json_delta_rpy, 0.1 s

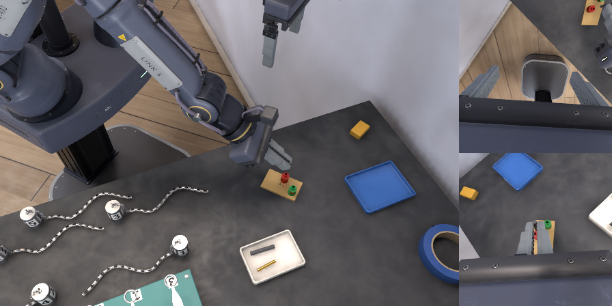R 606 -26 92, 66 25 -70, 24 -96 -12, 5. L 503 133 235, 0 0 -100, 0 -100 0, 110. Camera 716 -450 738, -28 49 -83, 86 51 2

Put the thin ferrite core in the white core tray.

{"right": {"position": {"x": 1.9, "y": -4.0, "z": -0.7}, "rotation": {"roll": 2.9, "pitch": 1.6, "yaw": -2.3}, "grip": 0.00}}
